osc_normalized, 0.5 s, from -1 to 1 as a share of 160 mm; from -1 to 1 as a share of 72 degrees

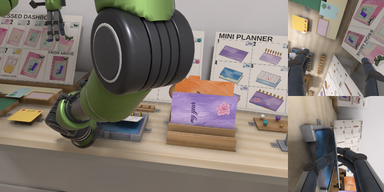R 386 -67 57, 98 14 -15, 15 3 99, 0, tips 0 -6 144, 12 7 146, -12 7 146. L 636 217 247, 0 -9 -100, 93 36 -3, 126, tips 0 75 145, 12 -74 147, -12 -74 147. Base. Camera -339 -434 434, 89 28 -35, 31 -95 3

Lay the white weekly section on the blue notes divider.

[0.015, 0.004, 0.002, 0.000, 0.000, 0.000, 1.00, 0.000, 0.000, 0.000, 0.000, 0.000, 0.000, 0.000, 0.000, 0.000, 0.000, 0.000, 0.000, 0.000, 0.000, 0.000, -1.00, 0.000, 0.000, 0.000, 0.000, 0.000, 0.000, 0.000, 0.000, 0.000, -0.002, 0.000, 0.000]
